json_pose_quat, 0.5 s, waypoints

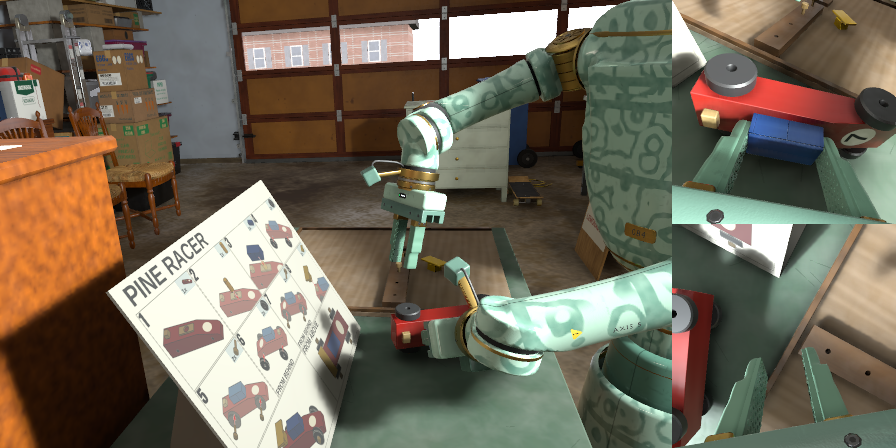R 545 -131 848, 23 4 -97, 16 -99 -1, 30. L 554 22 781, -20 -85 -48, -97 23 0, 54. Base. Camera 939 604 1175, -34 -89 -30, -93 37 -6
{"right": {"position": [0.545, -0.131, 0.848], "rotation": [0.012, -0.990, -0.077, -0.120], "gripper": 0.030}, "left": {"position": [0.554, 0.022, 0.781], "rotation": [0.397, 0.535, -0.675, 0.318], "gripper": 0.054}, "base": [0.000, 0.000, 0.000]}

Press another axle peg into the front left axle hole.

{"right": {"position": [0.480, -0.271, 0.819], "rotation": [0.003, -0.999, -0.032, -0.005]}, "left": {"position": [0.554, 0.022, 0.779], "rotation": [0.391, 0.533, -0.679, 0.319], "gripper": 0.044}}
